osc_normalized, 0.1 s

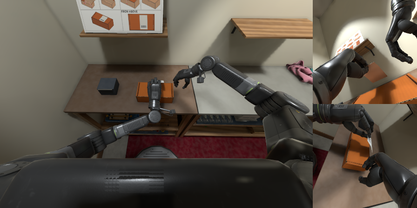R 518 -157 887, 0 0 -100, 38 92 0, 30, tips 16 24 125, 21 69 125, 4 69 126, -13 70 122, -28 72 110. L 512 -10 927, 94 -3 -34, -34 1 -94, 0, tips 15 -43 123, 20 -53 125, 4 -54 124, -12 -50 121, -28 -52 109. Base. Head 0 58. Camera 68 -1 1409, 51 0 -86, 0 -100 0

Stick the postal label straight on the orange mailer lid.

[0.000, 0.000, 0.000, 0.000, 0.000, 0.000, 0.38, 0.000, 0.000, 0.000, 0.000, 0.000, 0.000, 0.000, 0.000, 0.000, 0.000, 0.000, 0.000, 0.000, 0.000, 0.000, -0.026, -0.002, -0.061, 0.000, 0.000, 0.000, 1.00, 0.000, 0.000, 0.000, 0.000, 0.000, 0.000, 0.000, 0.000, 0.000, 0.000, 0.000, 0.000, 0.000, 0.000, 0.000, 0.000, 0.000, 0.000, 0.000, 0.000]
